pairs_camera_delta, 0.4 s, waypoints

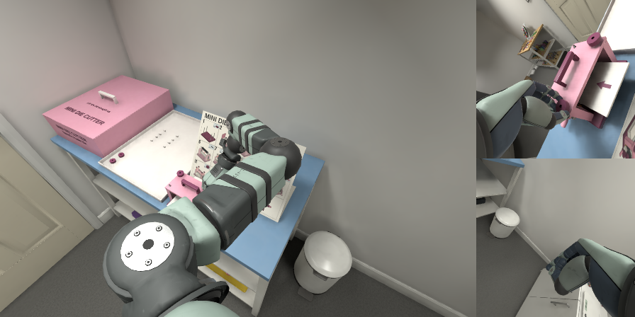R 516 513 215, 0 70 71, 55 -59 58, 0, tips 18 37 68, 15 38 104, 5 37 62, -9 34 56. L -86 110 774, -1 72 69, 79 -42 44, 16, tips 15 -26 104, 20 -58 105, 3 -52 104, -9 -37 47. Base. Head 54 46. Camera 756, 0 -70 -72

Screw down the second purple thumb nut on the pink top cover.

R: position x=+0 y=+0 z=+0 thumb thumb_x=+1 thumb_y=+0 thumb_z=+0 index index_x=-1 index_y=+1 index_z=+0 middle middle_x=+0 middle_y=+0 middle_z=+0 ring ring_x=+0 ring_y=+0 ring_z=+0 | L: position x=+0 y=-2 z=-1 rotation rx=+1.2 ry=+0.8 rz=+0.2 grip=-12 thumb thumb_x=+0 thumb_y=+1 thumb_z=+0 index index_x=+0 index_y=-1 index_z=+1 middle middle_x=+0 middle_y=-1 middle_z=+1 ring ring_x=+0 ring_y=+1 ring_z=+1 | base forward=+0 left=+0 turn_left=+0.0 | head pan=-0.1 tilt=+0.0
